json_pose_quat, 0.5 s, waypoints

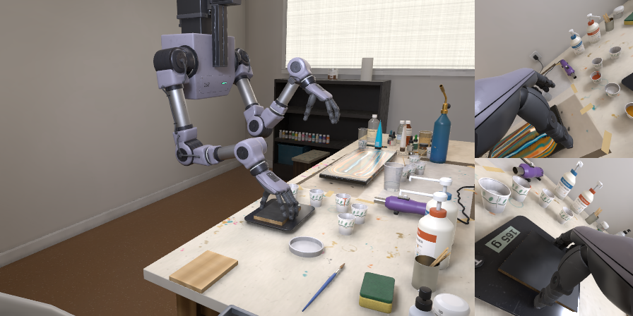R 519 -256 31, 2 0 -100, 100 3 2, 96, tips 15 -15 122, 26 104 124, 5 106 125, -16 105 121, -38 95 107. L 510 97 288, 0 0 -100, -100 0 0, 96, tips 15 12 123, 26 -105 124, 5 -106 125, -16 -106 122, -40 -102 103. Base. Camera 1033 -1274 510, -53 81 -26, 83 55 -1
{"right": {"position": [0.519, -0.256, 0.031], "rotation": [0.008, 0.698, 0.716, 0.007], "gripper": 0.096, "thumb": [0.015, -0.015, 0.122], "index": [0.026, 0.104, 0.124], "middle": [0.005, 0.106, 0.125], "ring": [-0.016, 0.105, 0.121], "little": [-0.038, 0.095, 0.107]}, "left": {"position": [0.510, 0.097, 0.288], "rotation": [0.001, -0.708, 0.706, 0.001], "gripper": 0.096, "thumb": [0.015, 0.012, 0.123], "index": [0.026, -0.105, 0.124], "middle": [0.005, -0.106, 0.125], "ring": [-0.016, -0.106, 0.122], "little": [-0.040, -0.102, 0.103]}, "base": [0.000, 0.000, 0.000]}

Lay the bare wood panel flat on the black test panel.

{"right": {"position": [0.518, -0.291, 0.071], "rotation": [0.008, 0.698, 0.716, 0.011], "thumb": [0.015, -0.020, 0.119], "index": [0.027, 0.113, 0.120], "middle": [0.005, 0.114, 0.121], "ring": [-0.017, 0.114, 0.117], "little": [-0.041, 0.109, 0.099]}}
